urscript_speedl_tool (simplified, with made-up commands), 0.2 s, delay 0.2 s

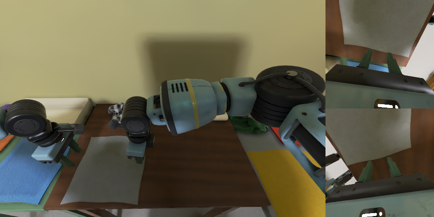R -79 451 226, -7 100 1, 8 0 100, 42. L -313 450 213, 8 100 -1, -1 0 -100, 42. Base. Head 0 45. Camera 1338, 0 70 71, 100 0 0

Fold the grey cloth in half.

right: speedl(in_tool([0.004, -0.002, 0.005, 0.01, -0.01, -0.06]), a=5)
right: rq_move(157)
left: speedl(in_tool([-0.004, 0.000, 0.002, 0.00, 0.00, 0.00]), a=5)
left: rq_move(157)
set_base([0.000, 0.000, 0.00])
set_head([0.00, 0.00])
